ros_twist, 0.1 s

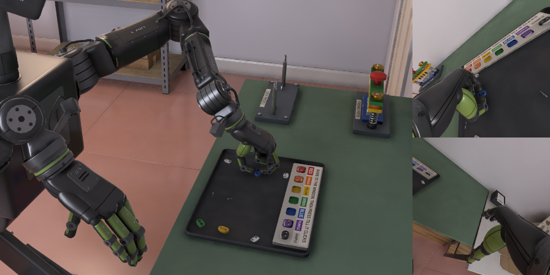R 384 -274 211, 0 0 -100, 100 0 0, 96, tips 15 -12 123, 21 106 124, 4 106 125, -13 107 122, -28 104 102. L 492 265 5, 3 1 -100, -98 -20 -3, 3, tips 18 -34 106, 19 -58 108, 6 -45 65, -10 -41 59, -21 -41 53. Base. Camera 745 -843 789, -28 81 -52, 94 33 0

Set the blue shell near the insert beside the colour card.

right_twist: {linear: {x: 0.000, y: 0.000, z: 0.000}, angular: {x: 0.00, y: 0.00, z: 0.00}}
right_gripper: {position: 0.096}
right_thumb: {thumb_x: 0.000, thumb_y: 0.000, thumb_z: 0.000}
right_index: {index_x: 0.000, index_y: 0.000, index_z: 0.000}
right_middle: {middle_x: 0.000, middle_y: 0.000, middle_z: 0.000}
right_ring: {ring_x: 0.000, ring_y: 0.000, ring_z: 0.000}
right_little: {little_x: 0.000, little_y: 0.000, little_z: 0.000}
left_twist: {linear: {x: 0.000, y: 0.000, z: 0.000}, angular: {x: 0.00, y: 0.00, z: 0.00}}
left_gripper: {position: 0.000}
left_thumb: {thumb_x: 0.000, thumb_y: 0.000, thumb_z: 0.000}
left_index: {index_x: 0.000, index_y: 0.000, index_z: 0.000}
left_middle: {middle_x: 0.000, middle_y: 0.000, middle_z: 0.000}
left_ring: {ring_x: 0.000, ring_y: 0.000, ring_z: 0.000}
left_little: {little_x: 0.000, little_y: 0.000, little_z: 0.000}
cmd_vel: {linear: {x: 0.000, y: 0.000}, angular: {z: 0.00}}
